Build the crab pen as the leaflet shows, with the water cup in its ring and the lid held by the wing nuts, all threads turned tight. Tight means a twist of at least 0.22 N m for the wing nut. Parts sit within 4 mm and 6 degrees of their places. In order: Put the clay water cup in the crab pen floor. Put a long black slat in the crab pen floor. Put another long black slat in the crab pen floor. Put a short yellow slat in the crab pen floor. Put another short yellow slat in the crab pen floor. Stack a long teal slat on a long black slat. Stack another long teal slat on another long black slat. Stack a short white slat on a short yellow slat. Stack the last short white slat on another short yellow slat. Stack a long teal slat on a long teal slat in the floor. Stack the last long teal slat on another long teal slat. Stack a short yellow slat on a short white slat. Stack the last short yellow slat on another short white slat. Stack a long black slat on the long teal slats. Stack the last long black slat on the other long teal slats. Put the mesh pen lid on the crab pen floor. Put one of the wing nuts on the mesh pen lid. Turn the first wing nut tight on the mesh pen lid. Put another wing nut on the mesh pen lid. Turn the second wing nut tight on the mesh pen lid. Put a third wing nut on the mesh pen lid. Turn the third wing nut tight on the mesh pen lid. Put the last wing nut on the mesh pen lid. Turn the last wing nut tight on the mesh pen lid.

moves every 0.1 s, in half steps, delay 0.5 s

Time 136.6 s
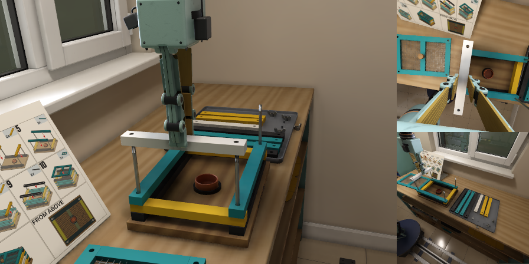C521 R488565417500600500529500596029e524374380

R502510499
R500510500501500502500
R500508500
R500508500
R500508500499500498500
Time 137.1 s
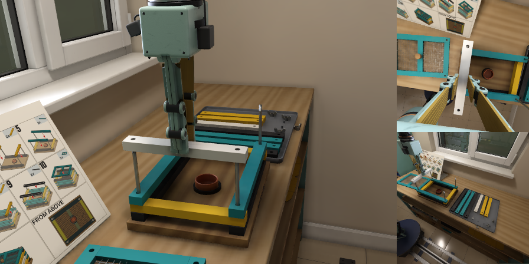C521 R489568416498600504530497595029e522375380

R498508501495500496500
R499508503493500495500
R499506503
hold
hold
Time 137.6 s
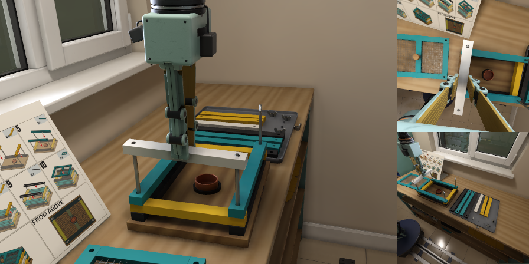C521 R489571416497600504530497595029e521376382

hold
R500512500
R500530500
R498558501
R500576500
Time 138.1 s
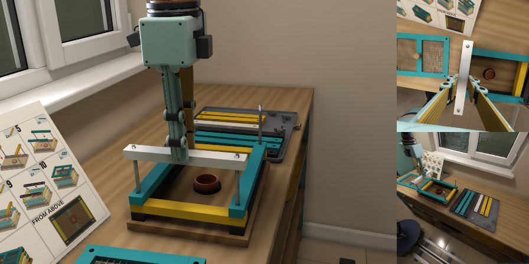C521 R488572416500600501530499596029e519378384

R500576500500500500500
R502562499
R500538500
R500522500
hold
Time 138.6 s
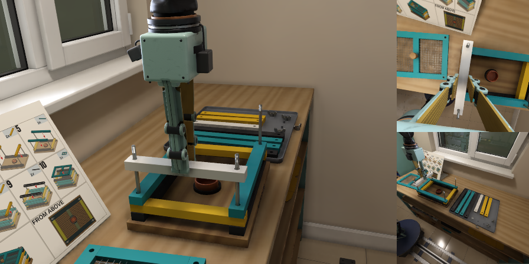C521 R488581417500600501529499596029e515382389

R500504500500500500510
R500502500500500500509
hold
hold
hold
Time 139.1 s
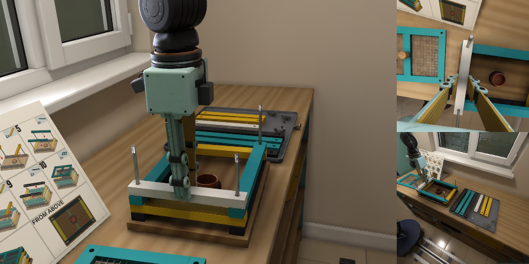C521 R489593416500600501529499596029e506393398

hold
R498486501
R500472504
R506470520
R510480540498500501500
R513492568
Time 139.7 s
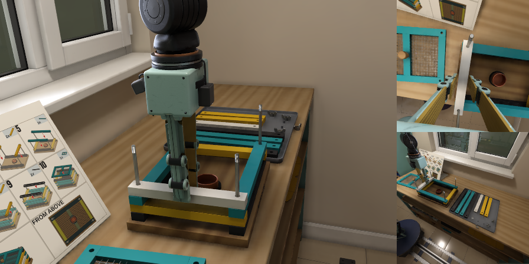C521 R489593416500600501529499596038e505393399

R518498590
R519502605
R521502609502502499500
R523502608
R522506610
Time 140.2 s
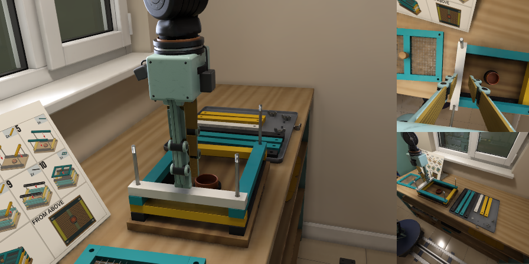C521 R490588422500600500529500596038e511389398

R522508610
R522510610
R522510610
R522512610504502500500
R521514609
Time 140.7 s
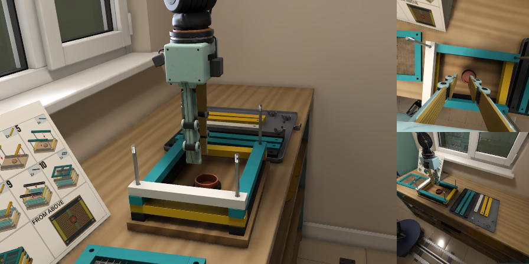C521 R495588450499600498530502595038e520394411

R523514608
R521516609
R521518609506502499500
R521518609
R521516609
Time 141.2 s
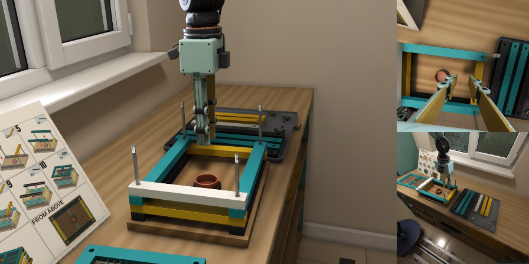C521 R501590479499600498531502595038e527403426

R522518610
R520518610504502500500
R520518610
R521518609
R521520609
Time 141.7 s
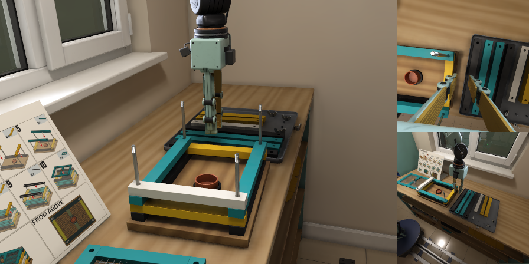C521 R507595510499600498532502595038e534418443

R521518609
R519518605506502499500
R518518597
R513516575
R509514552
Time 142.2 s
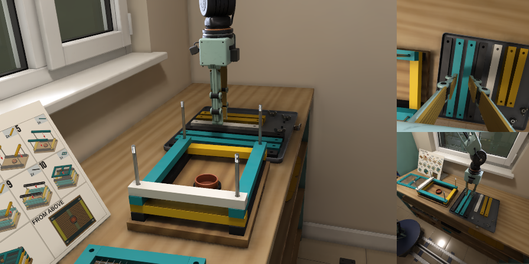C521 R512598536500600498532502595038e538431454

R505514527
R498516510
R496512502
R497506499
hold
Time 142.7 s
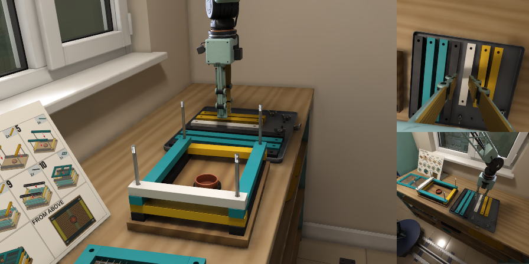C521 R517602560500600498533502594038e542451466

hold
R500500500
hold
hold
R502510499
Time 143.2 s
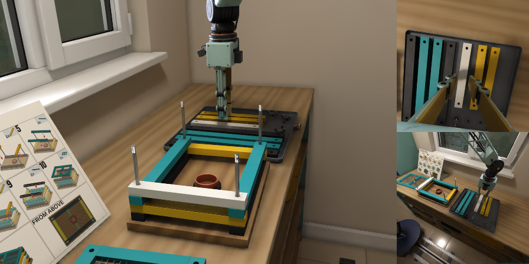C521 R517605562500600500533500594038e542455467

R502520499
R500528500500502500500
R500528500
R500524500500500500500
R500522500
R500514500
hold
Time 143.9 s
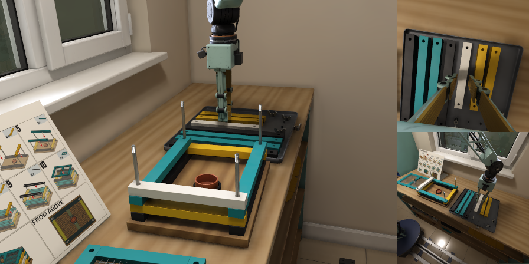C521 R517607562500600500533500594038e542456468

hold
R500500500500500500474
hold
hold
hold
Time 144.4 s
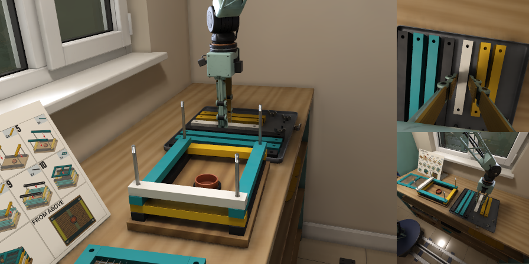C521 R517613562500600500534500594038e542460469

hold
hold
hold
hold
R500484500
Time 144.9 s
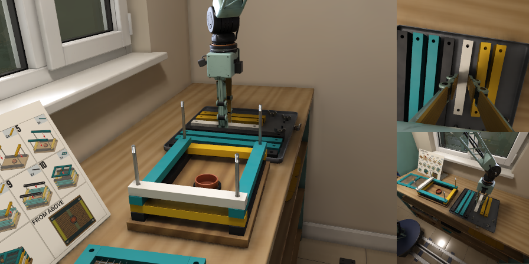C521 R517613562500600500534500594029e542460469

R499468498
R499444485
R497430468
R494420446
R493422427497498499500
R493426418
R492424416495498498500
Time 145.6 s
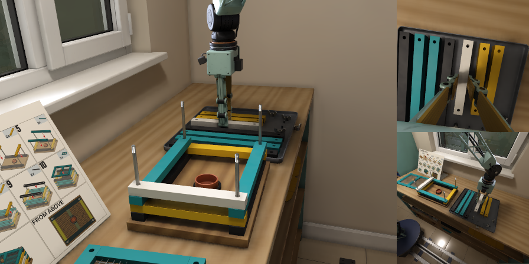C521 R517610562500600500534500594029e542457468

R491424419
R491426419495498498500
R493426418
R492428416496498500500
R491430414
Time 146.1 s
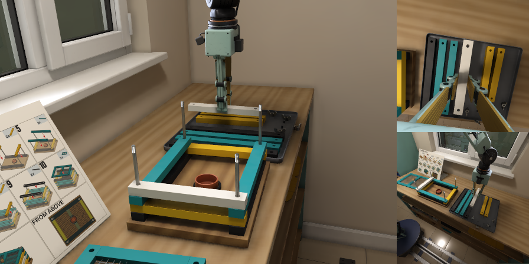C521 R516591547499600502533498594029e542433456

R492434412493498499500
R492442407
R490454404495498498500
R490470399495498498500
R490486404495498498500
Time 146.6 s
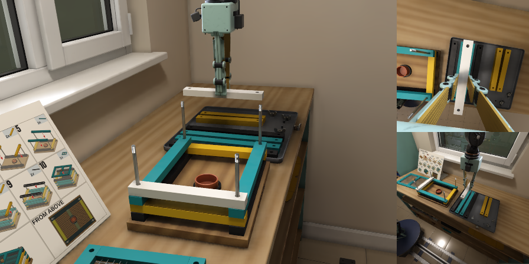C521 R514572525500600503532498595029e542409439

R492506425
R494518446496498500500
R498528471
R499528489
R500522500
